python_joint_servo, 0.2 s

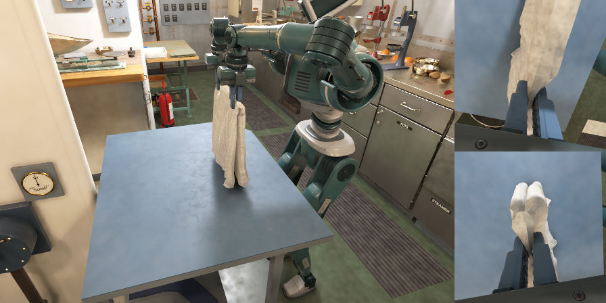R joints 108 34 -86 110 -72 98 -12, 387 -98 1145, 1 0 -100, -100 0 -1, 7. L joints 126 32 -107 110 -61 83 162, 390 97 1147, 2 0 -100, -100 0 -2, 7. Torso joints 447. Base. Camera 657 912 1490, -24 -82 -52, -96 28 0
right.servo_j([1.883, 0.589, -1.499, 1.923, -1.254, 1.705, -0.211])
right.gripper.move(0.007)
left.servo_j([2.196, 0.556, -1.862, 1.913, -1.073, 1.454, 2.822])
left.gripper.move(0.007)
torso.move(0.447)
base.move(0.000, 0.000, 0.000)

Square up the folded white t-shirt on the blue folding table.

right.servo_j([1.921, 0.594, -1.464, 1.958, -1.188, 1.731, -0.168])
right.gripper.move(0.005)
left.servo_j([2.255, 0.574, -1.844, 1.953, -1.011, 1.476, 2.846])
left.gripper.move(0.005)
